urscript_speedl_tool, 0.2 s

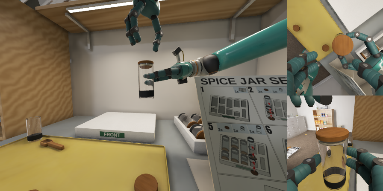R 21 -38 334, -97 20 -14, -14 -1 99, 43, tips 0 -33 145, 12 27 146, -12 27 147. L 9 -138 303, -2 100 0, 75 2 66, 64, tips 0 41 145, 12 -41 147, -12 -40 147. Base. Camera 235, 0 8 100, 100 0 0

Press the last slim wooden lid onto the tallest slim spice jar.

speedl(in_tool([-0.039, 0.026, -0.093, 0.16, -0.23, -0.21]), a=5) # right
rq_move(198) # right
set_thumb([0.000, 0.000, 0.000]) # right
set_index([0.000, 0.000, 0.000]) # right
set_middle([0.000, 0.000, 0.000]) # right
speedl(in_tool([-0.178, -0.161, 0.046, 0.02, -0.04, 0.04]), a=5) # left
rq_move(125) # left
set_thumb([0.000, 0.000, 0.000]) # left
set_index([0.000, 0.000, 0.000]) # left
set_middle([0.000, 0.000, 0.000]) # left
set_base([0.000, 0.000, 0.00])
